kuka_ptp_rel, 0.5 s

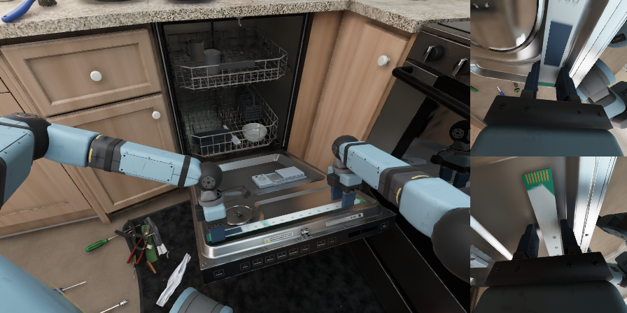R joints 71 -13 -105 19 90 -92 78, 706 -36 490, -29 -27 -92, -64 -66 39, 40. L joints 57 55 -91 111 85 -67 8, 410 251 494, -29 -27 -92, -64 -66 39, 31. Torso joints 15. Camera 140 41 1092, 64 36 -67, 49 -87 0

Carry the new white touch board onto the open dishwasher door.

R: PTP_REL {A1 7.40, A2 5.74, A3 0.76, A4 14.03, A5 3.40, A6 -4.67, A7 6.78}
R: GRIP(59.9)
L: PTP_REL {A1 0.18, A2 -1.38, A3 0.32, A4 0.05, A5 0.08, A6 -0.99, A7 9.13}
L: GRIP(0.3)
